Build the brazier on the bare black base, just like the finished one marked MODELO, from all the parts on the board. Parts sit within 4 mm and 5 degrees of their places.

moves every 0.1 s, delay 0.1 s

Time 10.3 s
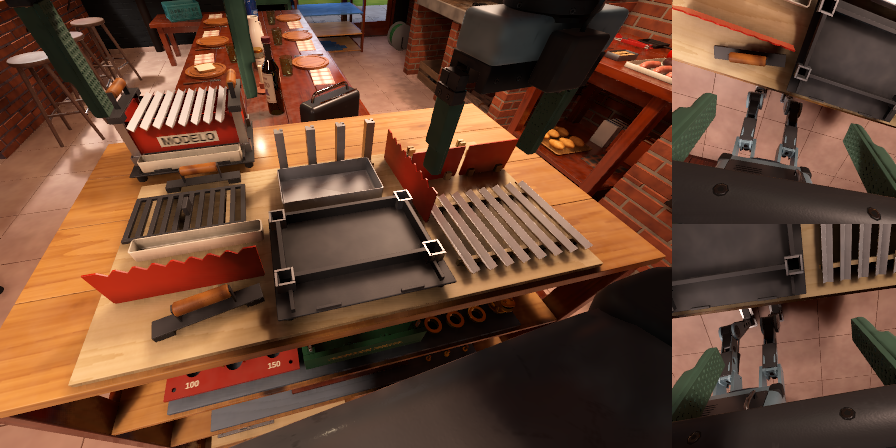C547 R536542314500600500595500531110e605484280 L461525312500600501595500531110e409486256 E482547

hold
R500495499 L501495499e497506505
R501486498501500500500e502489495 L501484497501500501500e495511512
R501477498502500501500e502480492 L501475497502500501500e497509513
R500473498502500501500e500474491 L501472497502500500500e503503509
R500477499e496473492 L501477499e507500505
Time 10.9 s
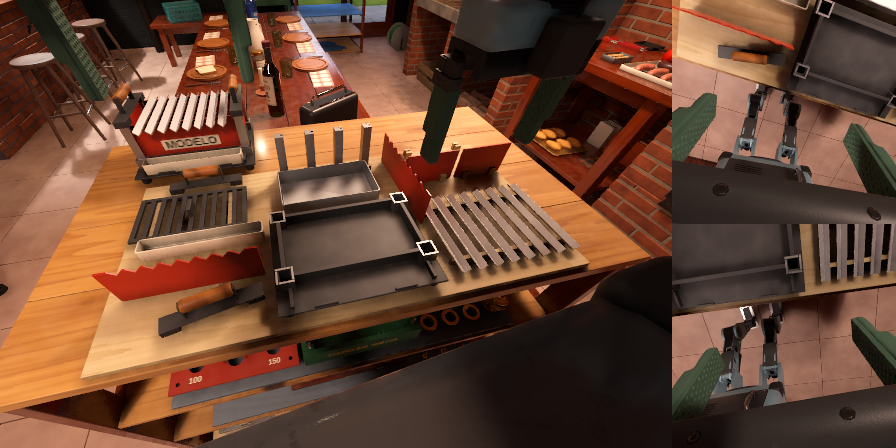C547 R535540317499600502595500531110e604486282 L460522315499600503595500531110e407495264 E482547

R499485501499500500500e493475494 L499485503e510500501
R499495504498500499500e492485499 L499497506498500500500e510507503
R499503505498500499500 L499506506498501499500e505511506
R499506503 Le499511506
L500499501500500500500
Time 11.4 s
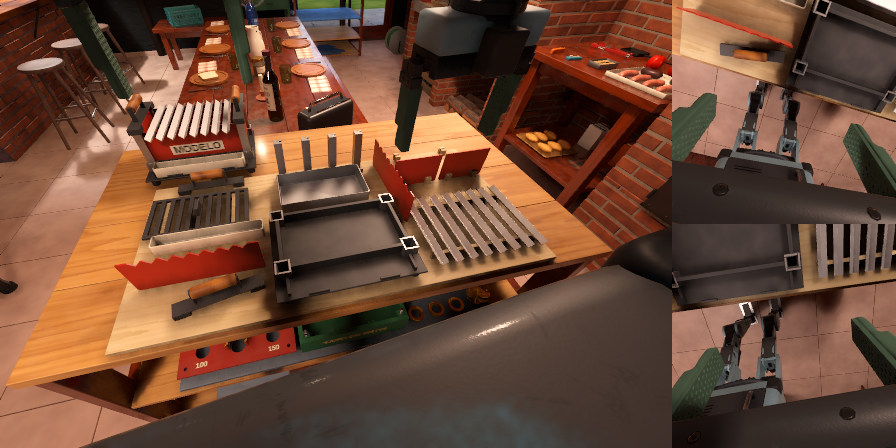C547 R532545329501600499595500531110e597485290 L456528327500600500595500530110e408506277 E482547

hold
R501498498
L500499499 B500499498
B502495493
B504489484
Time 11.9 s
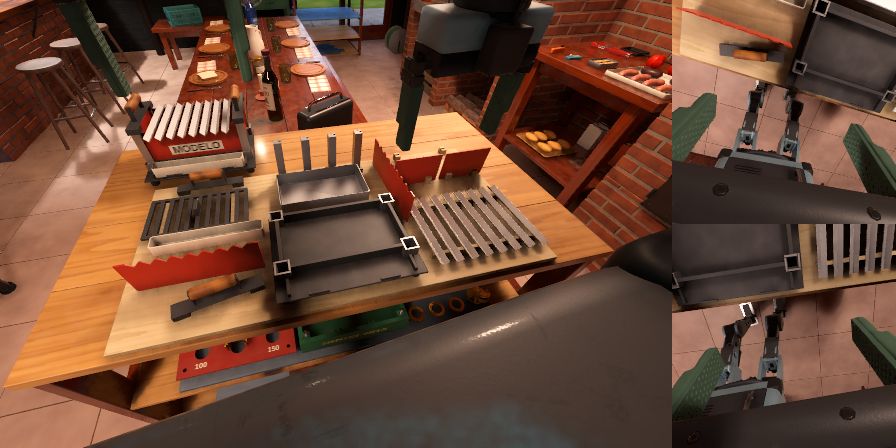C547 R532544328500600500595500531110e598485290 L456527326500600500595500530110e408506277 E482547

B506482475
B508476467
B509472461
B510468456
B510466453
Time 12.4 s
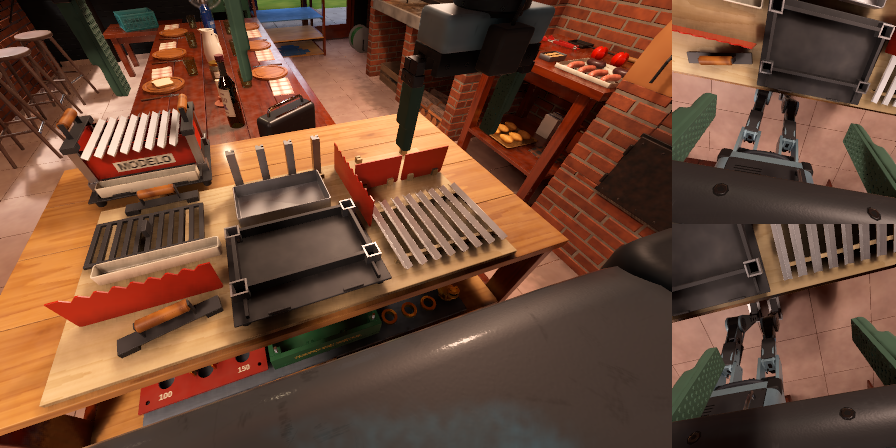C547 R532544328500600500595500531110e598485290 L457527326500600500595500530110e408506277 E482547

B510465452
B511466452
B510467453
B509470457
B508473463
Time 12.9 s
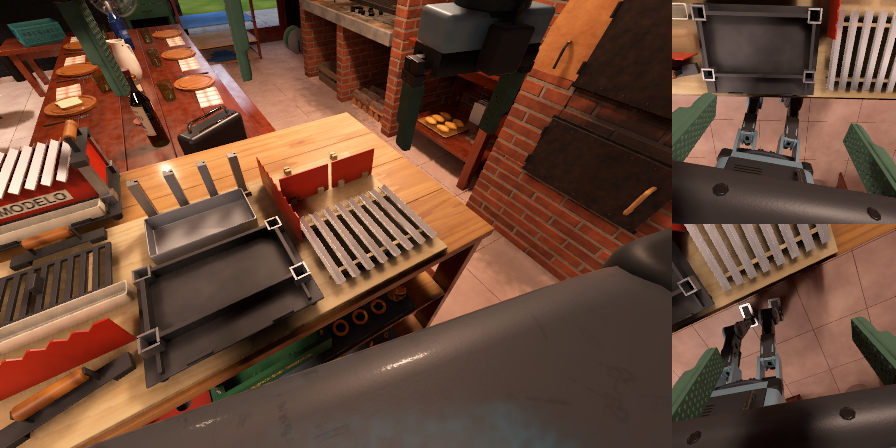C547 R532544328500600500595500531110e595485290 L456527326500600500595500530110e406506274 E482547

B507478469
B506484477
B504490486
B501496494
hold
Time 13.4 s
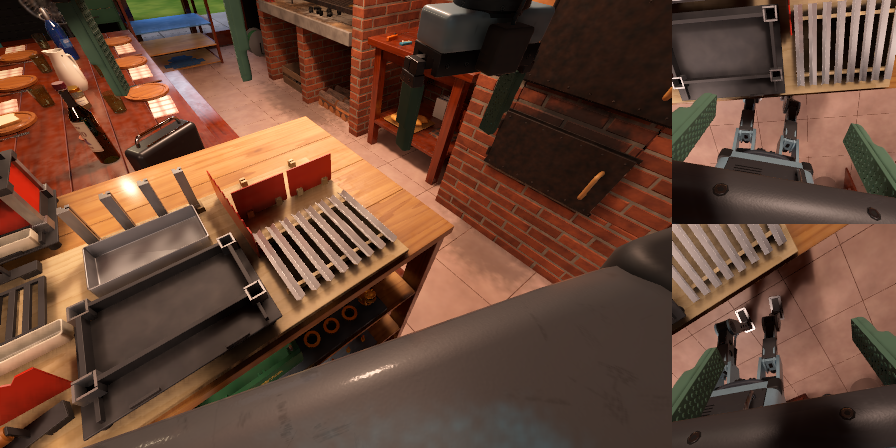C547 R532544328500600500595500531110e597485289 L456527326500600500595500531110e408506276 E482547

hold
hold
hold
hold
hold
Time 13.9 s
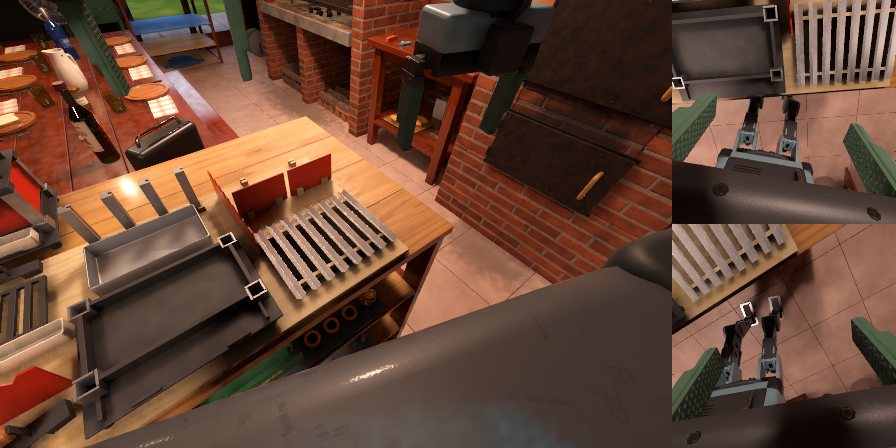C547 R532544328500600500595500531110e598485290 L456527326500600500595500530110e408506276 E482547

hold
E502499
E519493
E548482
E580470
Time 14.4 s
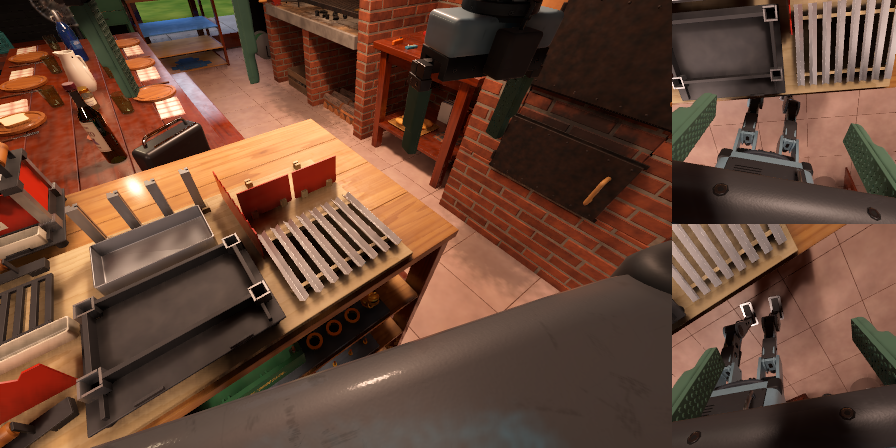C546 R536544326500600500596500527110e600485285 L460527327500600500596500527110e410507280 E484547

E602462
E607461
E591466
E559478
hold
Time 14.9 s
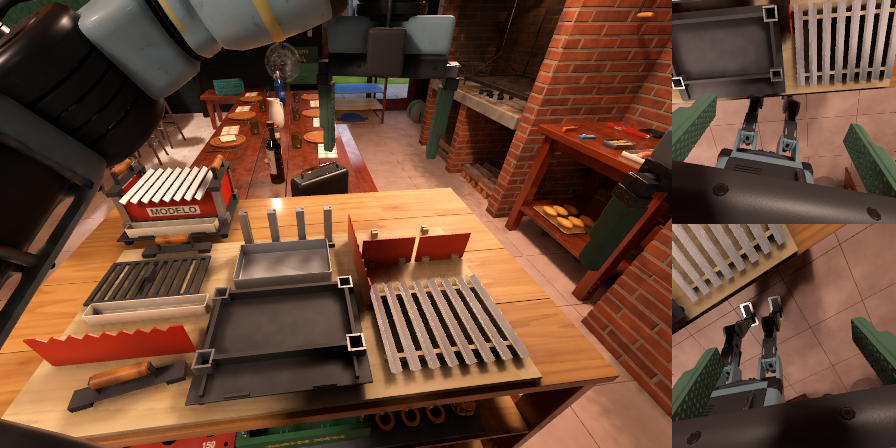C535 R579548290500600500597500474110e614489222 L515531329500600500597500474110e448511314 E515535

hold
hold
hold
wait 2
L495508504500494500460e491500502
L488518508500487500460e480499503
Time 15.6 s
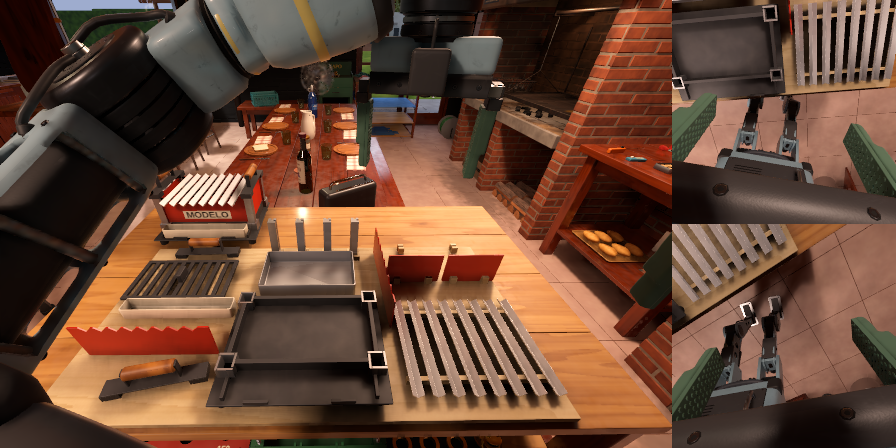C534 R582549287500600500596500471110e614490218 L519532328500600500596500471110e449511316 E517534

L480529513500479500460e469497503
L475536516499473500460e463496501
L471543518499469500460e464506505
L470543519500467500460e465513506
L470545520499467500460e467517506
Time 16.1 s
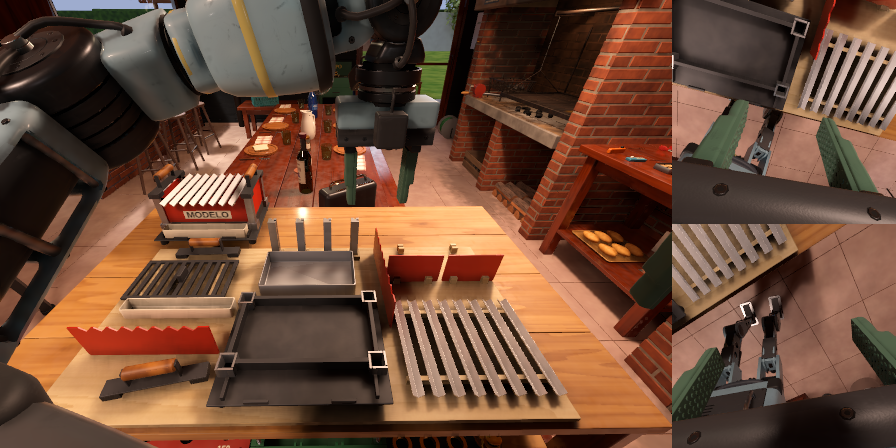C534 R582549287500600500596500471110e614490218 L508548335500600500599500512053e435511317 E517534

L470544520499467499500
L470545520500467500500
L470544520500467500500
L471544520500467500500
L471545520500467500500
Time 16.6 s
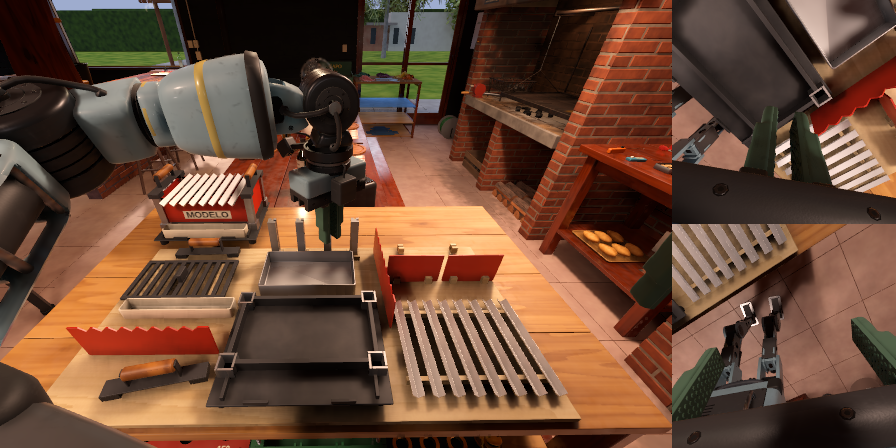C534 R582549287500600500596500471110e614490218 L489576347501600500568500573013e416524320 E517534

L471545520500467500500
L471543519500468500500
L473539518500471500500
L477534515500475500500
L483526511500481500500
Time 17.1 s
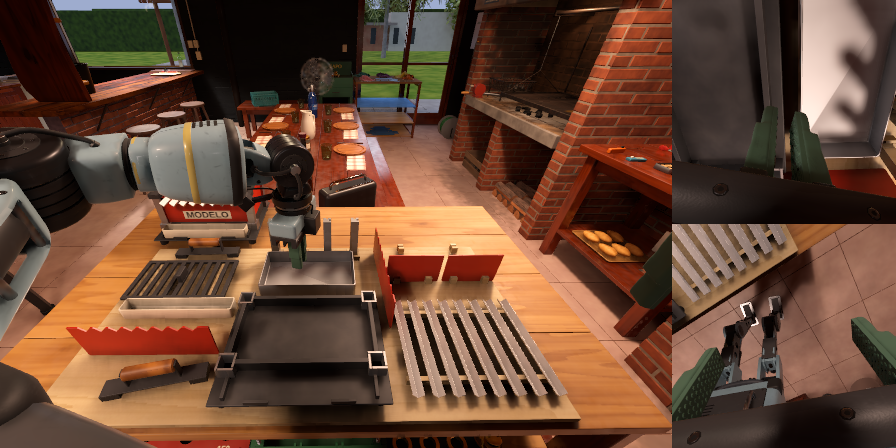C534 R582549287500600500596500471110e614490218 L475597357501600500521500598013e408533320 E517534

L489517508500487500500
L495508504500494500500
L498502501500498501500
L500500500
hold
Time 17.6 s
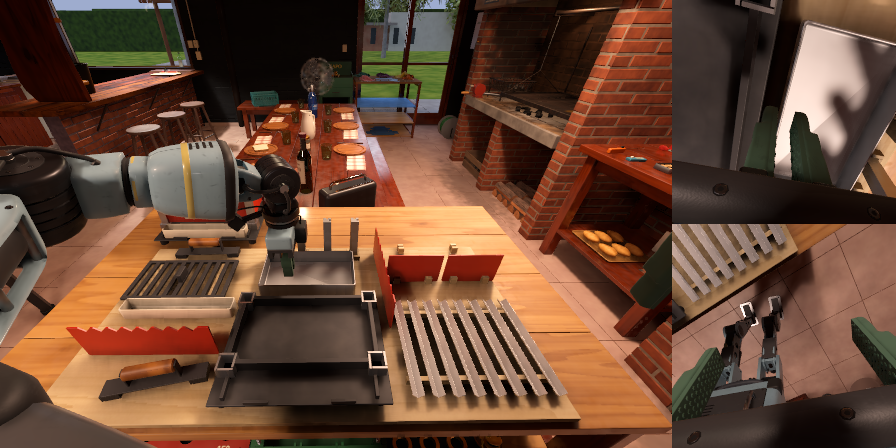C534 R582549287500600500596500471110e614490218 L470605360500600500499500600013e405537320 E517534

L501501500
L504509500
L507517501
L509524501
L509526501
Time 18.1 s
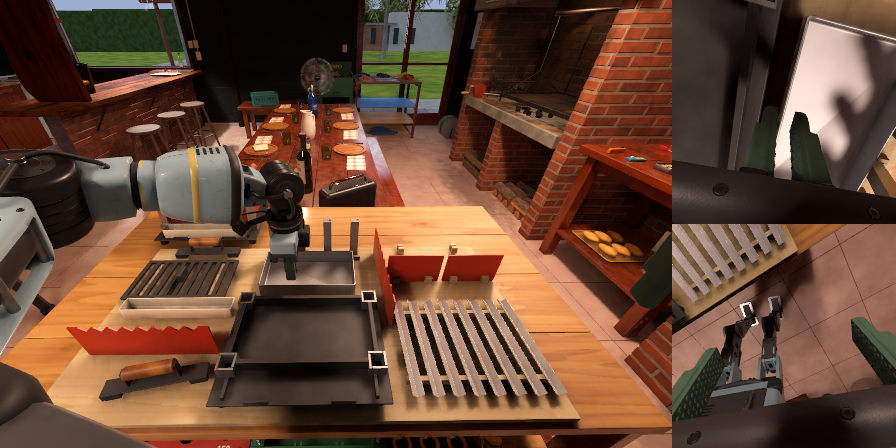C534 R582549287500600500596500471110e614490218 L471609361500600500499500600013e407539321 E517534

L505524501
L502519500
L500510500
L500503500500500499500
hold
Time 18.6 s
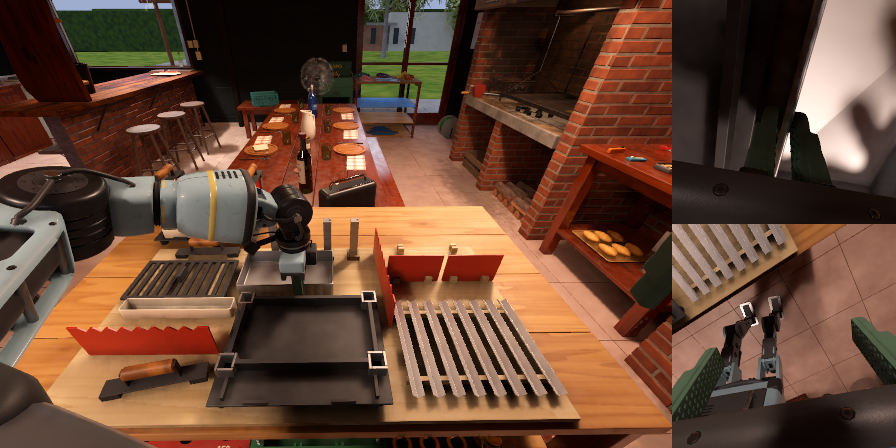C534 R582549287500600500596500471110e614490218 L474620361500600500499500600013e410544322 E517534

hold
L500491500
L498482500
L489476500
L478475500500500500504
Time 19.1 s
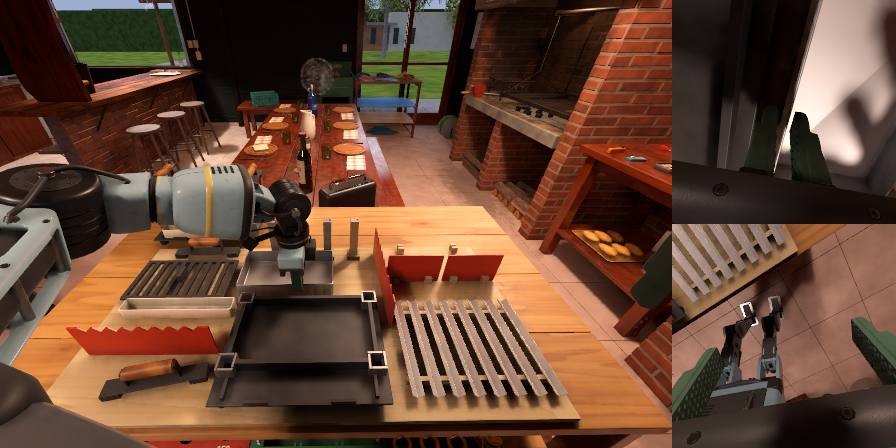C534 R582549287500600500596500471110e614490218 L473616361501600500499500600013e409543322 E517534

L470479501
L468485501500500501500
L474490501
L482494501
L491497501
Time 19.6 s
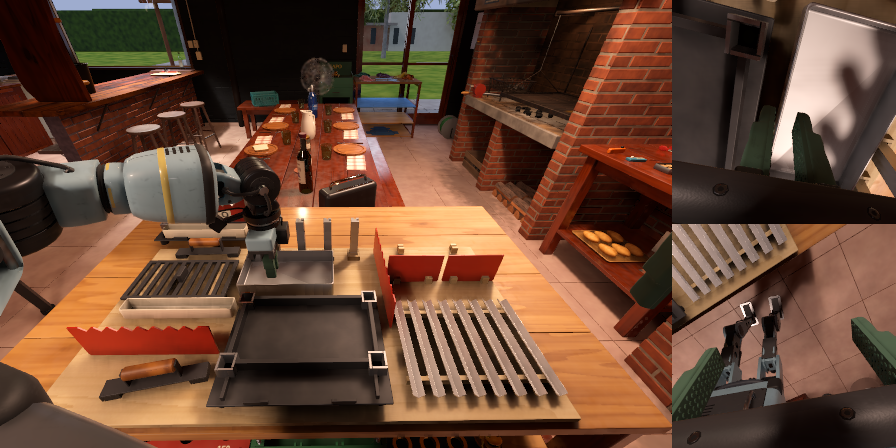C534 R582549287500600500596500471110e614490218 L458606361500600500499500600017e396539316 E517534

hold
hold
hold
L504509500
L507518500500499500500e507503504
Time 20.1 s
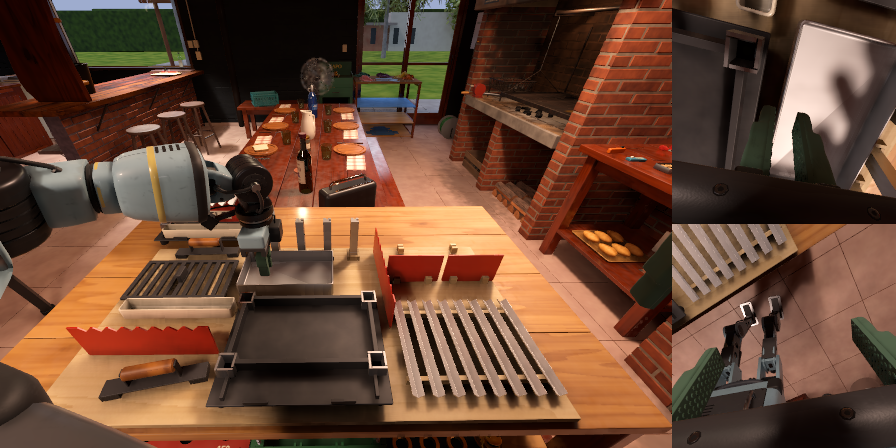C534 R582549287500600500596500471110e614490218 L457606362500600500499500600017e396539316 E517534

L509525500
L509526500
L506524499
L502518500
L500510500
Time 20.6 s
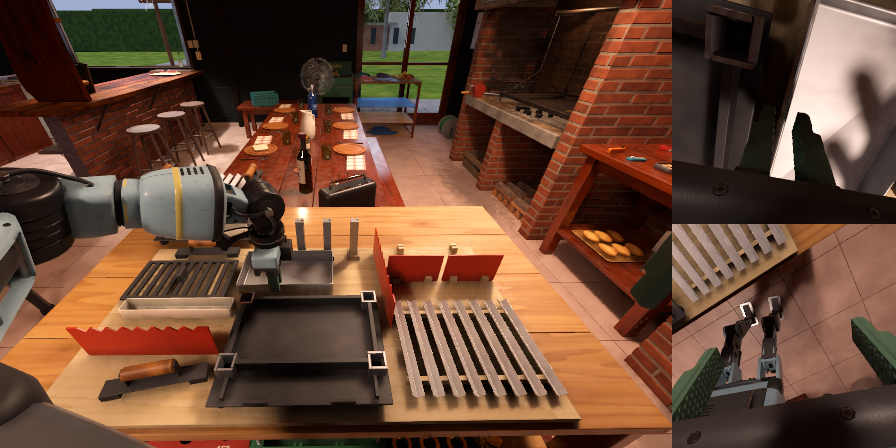C534 R582549287500600500596500471110e614490218 L461619361500600500498500600017e400543318 E517534

hold
L500500500
hold
L500500500500500500483
hold
hold
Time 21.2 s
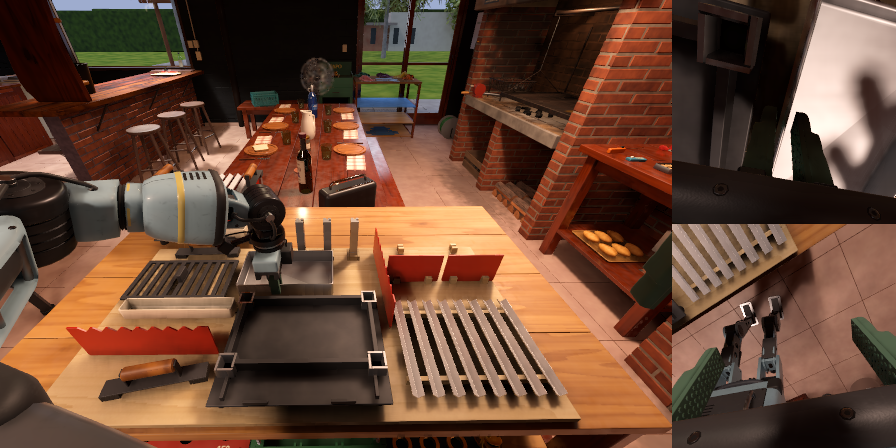C534 R582549287500600500596500471110e614490218 L461620361500600500498500600003e400544318 E517534

hold
L500499500
L500491500
L500479499
L502466494
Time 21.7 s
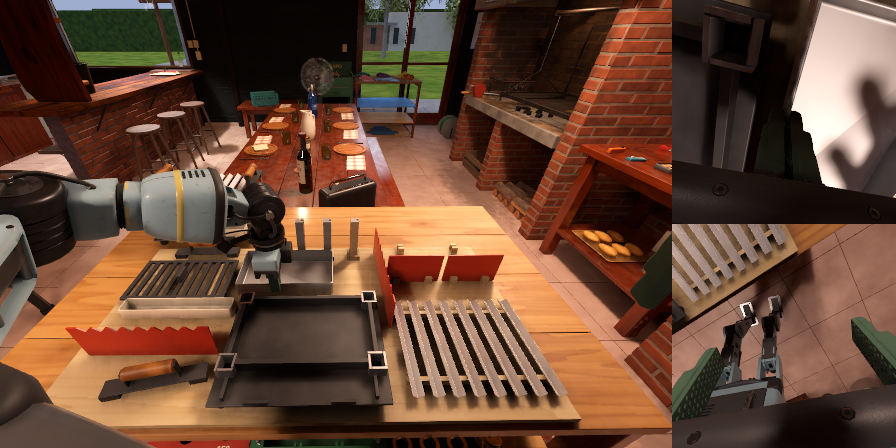C534 R582549287500600500596500471110e614490217 L461616361500600499498501600002e400542318 E517534

L505458486
L509462474
L512473463e492484493
L514485455e494488495
L515494453e496493497
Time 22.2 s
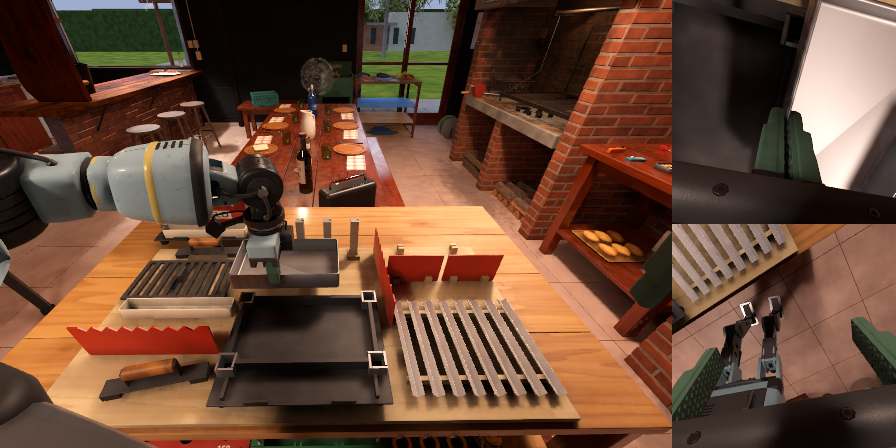C534 R582549287500600500596500471110e614490218 L466600346500600500498500600002e396534315 E517534

L515500451e500497500
L516500452e503496501
L515501455e506496502
L512503462e508497503
L508508475
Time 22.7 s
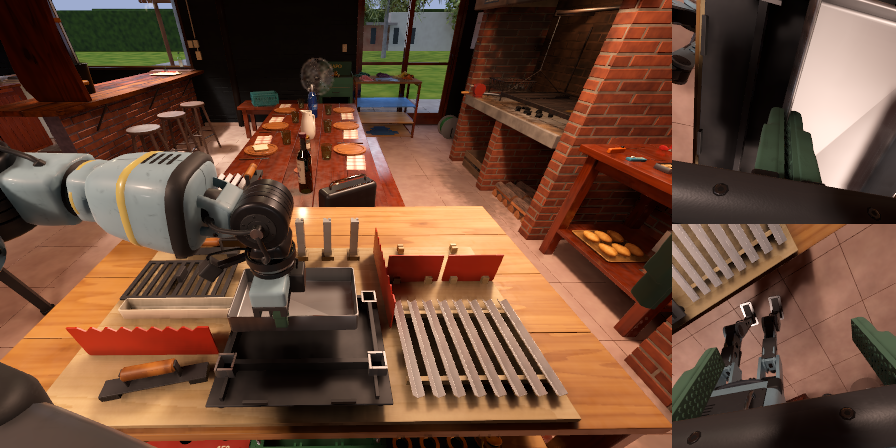C534 R582548287500600500596500471110e614490218 L474601323500600500498500600002e397533315 E517534

L504512488
L502507496501501500500
hold
hold
hold
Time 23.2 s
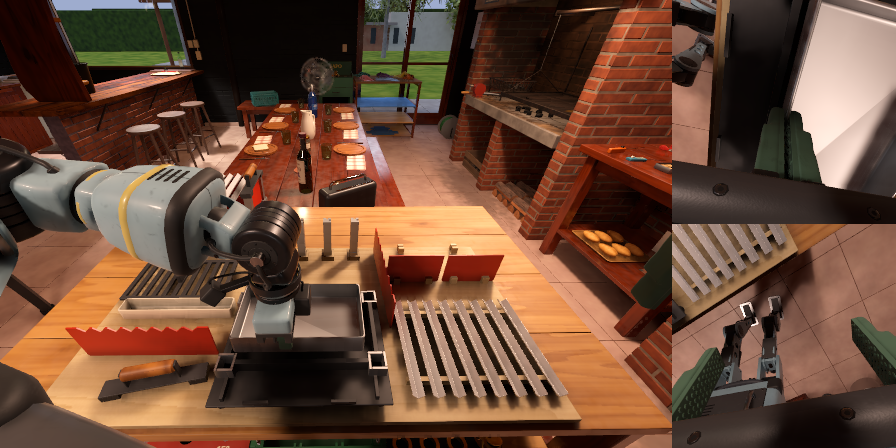C534 R582549287500600500596500471110e614490217 L475604317500600500499500600002e400534317 E517534

L502502501502500499500
L504507501503500499500
L503513500
L502517501
L501516501501500499500
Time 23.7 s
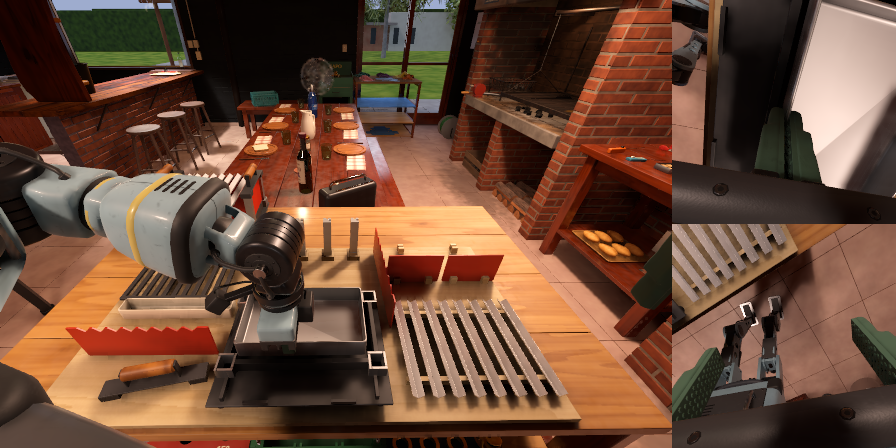C534 R582549287500600500596500471110e614490217 L476609318500600502499498600002e401535317 E517534

L500513500
L500506500
hold
hold
L500501500500500500511
hold
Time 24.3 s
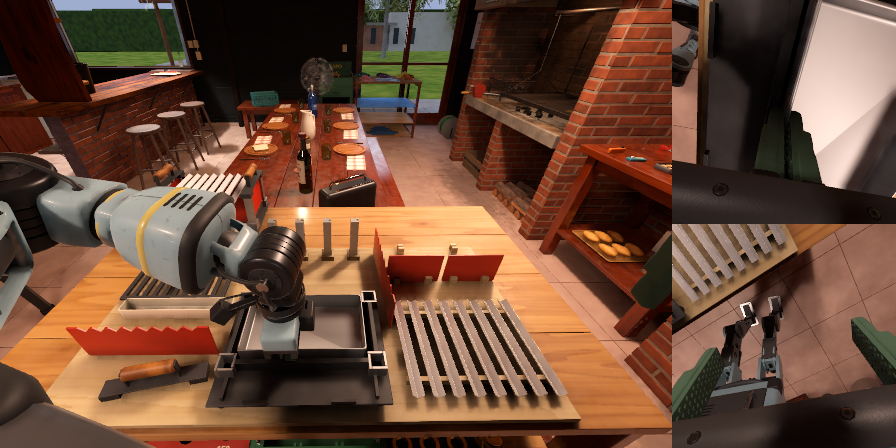C534 R582549287500600500596500471110e614490218 L476614318501600502499498600002e402539318 E517534

hold
hold
L500495499
L500486499
L492481505500495500516
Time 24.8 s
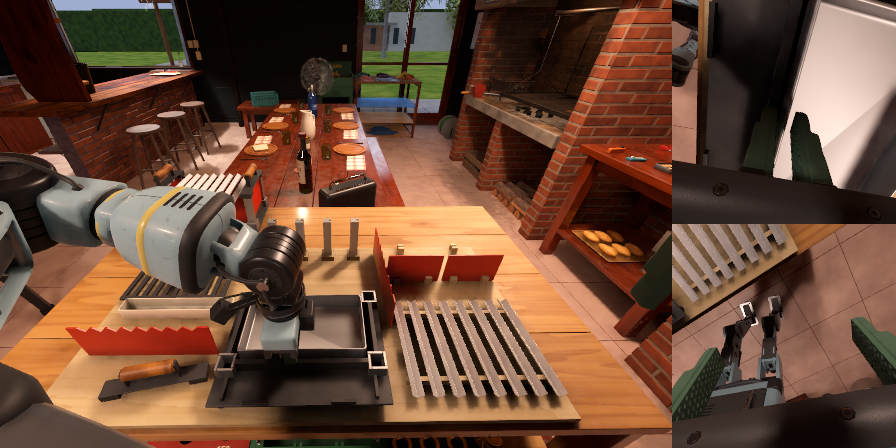C534 R582549287500600500596500471110e614490218 L477612318501600502499498600013e401537318 E517534

L479483515500487500500e478491488
L467488524500480500500e469495482
L459495529499476500500e465502479
L456499532499474500500e468506479
L456501533500473500500e471507480
